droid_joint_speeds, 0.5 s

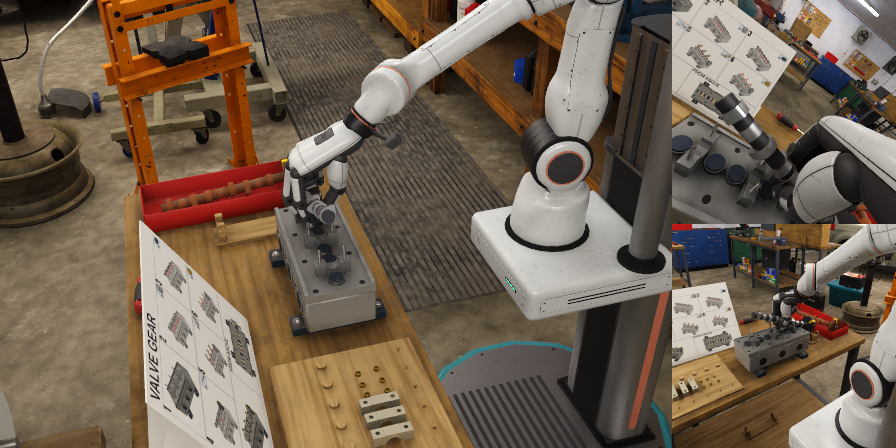R joints 11 -13 136 16 18 -28, 538 -44 140, 10 2 -99, 99 -8 10, 0, tips 22 61 174, 33 73 177, 8 73 175, -14 61 79, -31 59 72. Torso joints 472. Base. Camera 758 1172 958, -17 -81 -56, -97 24 -5

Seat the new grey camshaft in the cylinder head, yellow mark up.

[0.00, 0.02, 0.01, 0.07, -0.03, -0.06, 1.00, -0.008, -0.041, 0.017, 0.005, 0.027, 0.010, 0.001, 0.013, 0.005, 0.000, 0.000, 0.000, 0.000, 0.000, 0.000, 0.000, 0.000, 0.000, 0.000]
